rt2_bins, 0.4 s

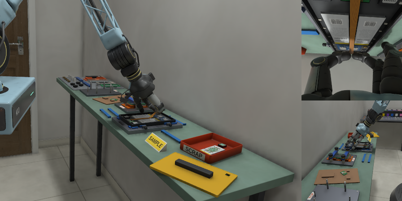R 636 264 57, 59 17 -79, -27 96 0, 2, tips 0 -15 159, 30 95 177, 0 11 161, -30 95 176. Camera 334 -782 360, 25 94 -23, 97 -23 8

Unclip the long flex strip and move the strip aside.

0 126 128 131 135 102 128 255 128 128 128 128 128 128 128 128 128 128 128 128
